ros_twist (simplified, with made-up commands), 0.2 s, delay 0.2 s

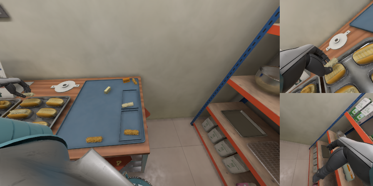R 482 -299 272, 0 0 -100, 100 0 0, 96, tips 15 -12 123, 21 106 124, 4 106 125. L 142 824 104, 1 0 -100, -77 -64 0, 17, tips 15 -31 124, 21 -63 125, 4 -63 125. Base. Head 32 44. Camera 161 43 490, 61 38 -69, 52 -85 0

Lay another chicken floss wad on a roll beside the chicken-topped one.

right_twist: {linear: {x: 0.000, y: 0.000, z: 0.000}, angular: {x: 0.00, y: 0.00, z: 0.00}}
right_gripper: {position: 0.096}
right_thumb: {thumb_x: 0.000, thumb_y: 0.000, thumb_z: 0.000}
right_index: {index_x: 0.000, index_y: 0.000, index_z: 0.000}
right_middle: {middle_x: 0.000, middle_y: 0.000, middle_z: 0.000}
left_twist: {linear: {x: -0.003, y: 0.001, z: -0.001}, angular: {x: -0.04, y: 0.01, z: 0.00}}
left_gripper: {position: 0.002}
left_thumb: {thumb_x: 0.000, thumb_y: 0.000, thumb_z: 0.000}
left_index: {index_x: 0.000, index_y: 0.000, index_z: 0.000}
left_middle: {middle_x: 0.000, middle_y: 0.000, middle_z: 0.000}
cmd_vel: {linear: {x: 0.000, y: 0.000}, angular: {z: 0.00}}
head: {pan: 0.00, tilt: 0.00}
